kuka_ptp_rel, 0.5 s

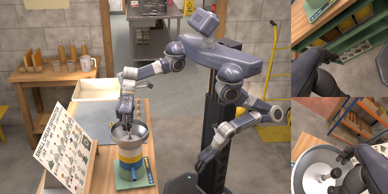R joints 13 80 -59 83 63 -82 16, 537 40 315, 0 1 -100, 71 71 1, 59, tips 16 10 125, 24 84 126, 7 84 125, -10 41 62, -21 39 57. L joints -28 -53 38 134 41 -67 -24, 204 254 50, -23 7 -97, -89 39 23, 96, tips 15 12 123, 21 -106 124, 4 -106 125, -13 -107 121, -28 -104 102. Torso joints 618. Base. Camera 1064 1042 1093, -46 -74 -49, -84 54 -2

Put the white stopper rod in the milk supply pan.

R: PTP_REL {A1 -0.39, A2 1.17, A3 0.85, A4 -0.54, A5 0.69, A6 -0.97, A7 -0.03}
R: GRIP(60.2)
R: SET_ring({ring_x 0.1, ring_y -1.3, ring_z 1.5})
